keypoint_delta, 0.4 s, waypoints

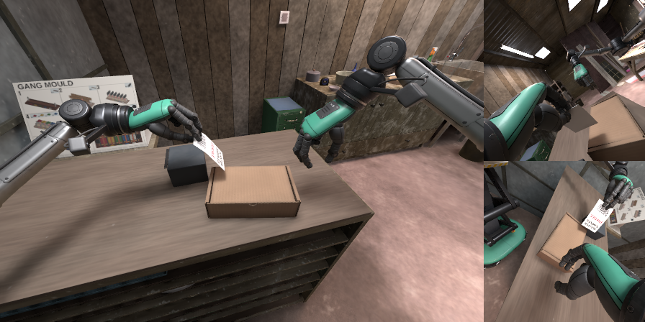R 179 268 334, 19 98 0, -98 19 1, 31, tips 15 24 124, 23 69 126, 6 69 125, -10 40 66, -21 39 60. L -113 221 366, 70 70 15, -69 71 -14, 0, tips 15 -40 123, 24 -51 125, 6 -53 125, -10 -43 56, -22 -42 51. Base. Head 6 32. Camera 423, -1 63 78, 100 1 0

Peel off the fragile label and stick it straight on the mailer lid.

R500500500t500500500i500500500m500500500r500500500l500500500 L574508475509493493508492491t500493498i499505499m500503498r500500500l501501501 B500500500 E500500
